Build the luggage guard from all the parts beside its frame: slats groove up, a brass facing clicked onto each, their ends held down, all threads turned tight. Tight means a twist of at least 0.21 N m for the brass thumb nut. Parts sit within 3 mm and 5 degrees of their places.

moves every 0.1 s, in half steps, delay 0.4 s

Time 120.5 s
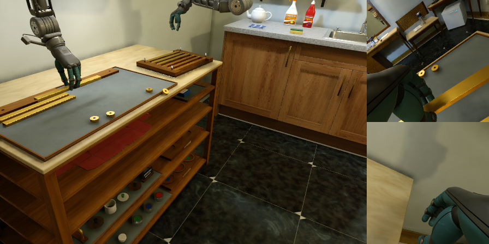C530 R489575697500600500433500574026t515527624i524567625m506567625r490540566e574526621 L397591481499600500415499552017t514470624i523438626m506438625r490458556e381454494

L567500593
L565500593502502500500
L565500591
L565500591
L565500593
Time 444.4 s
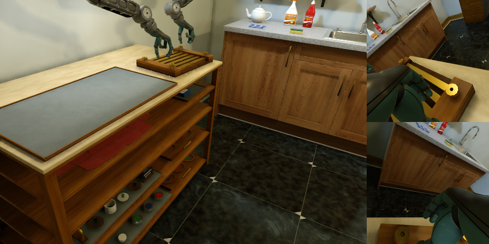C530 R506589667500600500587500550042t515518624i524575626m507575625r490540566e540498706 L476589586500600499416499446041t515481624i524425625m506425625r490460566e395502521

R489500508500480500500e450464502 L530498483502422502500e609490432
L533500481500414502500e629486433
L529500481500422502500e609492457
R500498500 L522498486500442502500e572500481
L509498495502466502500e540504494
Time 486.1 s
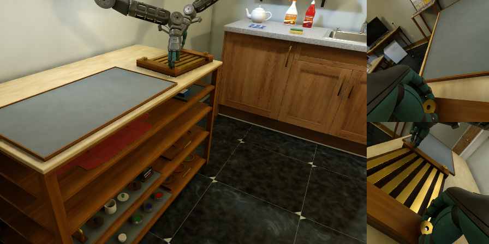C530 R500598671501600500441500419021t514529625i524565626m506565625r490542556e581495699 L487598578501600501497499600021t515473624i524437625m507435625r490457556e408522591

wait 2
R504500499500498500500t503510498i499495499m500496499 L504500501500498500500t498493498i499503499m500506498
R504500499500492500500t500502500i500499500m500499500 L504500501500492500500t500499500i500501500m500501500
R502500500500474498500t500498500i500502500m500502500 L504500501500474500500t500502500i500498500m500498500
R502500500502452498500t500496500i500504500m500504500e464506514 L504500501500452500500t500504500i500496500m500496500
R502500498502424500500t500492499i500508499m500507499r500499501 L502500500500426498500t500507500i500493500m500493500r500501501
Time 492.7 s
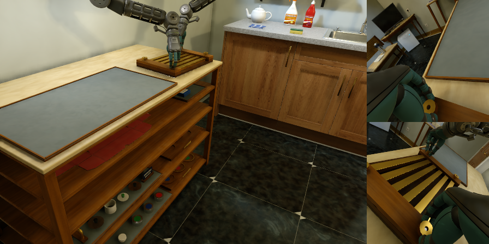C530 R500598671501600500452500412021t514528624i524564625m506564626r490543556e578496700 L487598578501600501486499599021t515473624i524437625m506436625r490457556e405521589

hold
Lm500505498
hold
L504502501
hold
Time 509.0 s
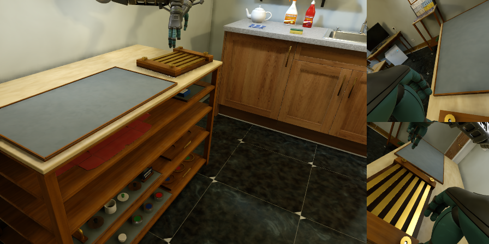C530 R500572671500600500438500421051t515514624i524580625m506580625r490541566e590482700 L488572578501600501500499600050t515486624i524420626m506420625r490460566e403516597

done
